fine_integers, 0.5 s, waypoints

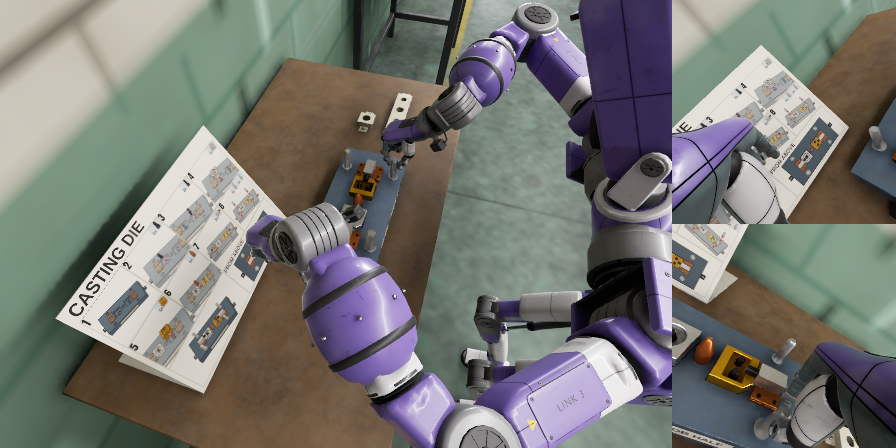R 490 -175 92, 0 0 -100, 98 -19 0, 3, tips 15 34 124, 16 59 125, 7 45 62, -10 42 56. L 612 202 193, 0 0 -100, -91 41 0, 71, tips 15 12 123, 15 -105 124, 6 -44 74, -10 -40 66. Base. Camera 409 494 792, 19 -54 -82, -95 -31 -2
48954,-17484,9172,-24173,-20025,1,334,1519,3390,12424,1566,5940,12513,659,4508,6233,-987,4250,5574,61172,20202,19321,-17018,26377,67,7142,1494,1194,12298,1478,-10536,12375,633,-4360,7425,-988,-4032,6600,0,0,0

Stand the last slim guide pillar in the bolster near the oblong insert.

49006,-17566,9076,-24177,-20019,11,589,1504,3157,12430,1562,6059,12516,652,4455,6298,-984,4207,5604,61159,20200,19334,-17018,26379,70,7161,1498,1212,12293,1484,-10555,12370,645,-4312,7400,-989,-4056,6634,11,-9,0
